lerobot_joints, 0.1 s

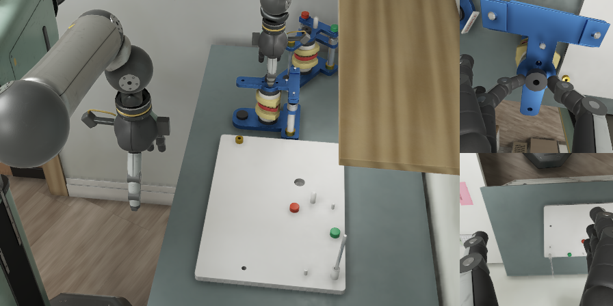R joints 131 37 -105 139 -72 30 103, 351 -134 378, 0 0 -100, 0 100 0, 126, tips 0 -75 145, 23 74 147, 0 74 147, -23 74 147. L joints 103 51 -126 77 -67 14 -150, 570 449 173, -1 0 -100, 7 -100 0, 26, tips 0 23 145, 23 -83 143, 0 -21 146, -23 -78 145. Torso joints 896. Base. Camera 585 -939 1223, -6 72 -70, 100 9 0
{"right_j1.pos": 131.5, "right_j2.pos": 36.6, "right_j3.pos": -104.7, "right_j4.pos": 138.8, "right_j5.pos": -71.7, "right_j6.pos": 29.6, "right_j7.pos": 102.8, "right_grip.pos": 100, "right_thumb_x.pos": 0.0, "right_thumb_y.pos": -75.3, "right_thumb_z.pos": 145.1, "right_index_x.pos": 23.0, "right_index_y.pos": 73.6, "right_index_z.pos": 146.7, "right_middle_x.pos": 0.0, "right_middle_y.pos": 73.6, "right_middle_z.pos": 146.7, "right_ring_x.pos": -23.0, "right_ring_y.pos": 73.6, "right_ring_z.pos": 146.7, "left_j1.pos": 103.1, "left_j2.pos": 51.3, "left_j3.pos": -126.3, "left_j4.pos": 76.9, "left_j5.pos": -66.9, "left_j6.pos": 13.7, "left_j7.pos": -150.2, "left_grip.pos": 21, "left_thumb_x.pos": 0.0, "left_thumb_y.pos": 22.7, "left_thumb_z.pos": 144.7, "left_index_x.pos": 23.0, "left_index_y.pos": -82.9, "left_index_z.pos": 143.3, "left_middle_x.pos": 0.0, "left_middle_y.pos": -21.1, "left_middle_z.pos": 146.0, "left_ring_x.pos": -23.0, "left_ring_y.pos": -78.0, "left_ring_z.pos": 145.1, "t1.pos": 895.9, "forward.pos": 0.0, "left.pos": 0.0, "turn_left.pos": 0.0}

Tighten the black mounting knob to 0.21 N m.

{"right_j1.pos": 131.5, "right_j2.pos": 36.6, "right_j3.pos": -104.7, "right_j4.pos": 138.8, "right_j5.pos": -71.7, "right_j6.pos": 29.6, "right_j7.pos": 102.7, "right_grip.pos": 100, "right_thumb_x.pos": 0.0, "right_thumb_y.pos": -75.3, "right_thumb_z.pos": 145.1, "right_index_x.pos": 23.0, "right_index_y.pos": 73.6, "right_index_z.pos": 146.8, "right_middle_x.pos": 0.0, "right_middle_y.pos": 73.6, "right_middle_z.pos": 146.8, "right_ring_x.pos": -23.0, "right_ring_y.pos": 73.6, "right_ring_z.pos": 146.8, "left_j1.pos": 100.8, "left_j2.pos": 53.0, "left_j3.pos": -121.5, "left_j4.pos": 77.2, "left_j5.pos": -68.9, "left_j6.pos": 11.1, "left_j7.pos": -128.1, "left_grip.pos": 22, "left_thumb_x.pos": 0.0, "left_thumb_y.pos": 24.7, "left_thumb_z.pos": 144.7, "left_index_x.pos": 23.0, "left_index_y.pos": -82.1, "left_index_z.pos": 143.3, "left_middle_x.pos": 0.0, "left_middle_y.pos": -21.9, "left_middle_z.pos": 145.7, "left_ring_x.pos": -23.0, "left_ring_y.pos": -77.9, "left_ring_z.pos": 145.2, "t1.pos": 896.0, "forward.pos": 0.0, "left.pos": 0.0, "turn_left.pos": 0.0}
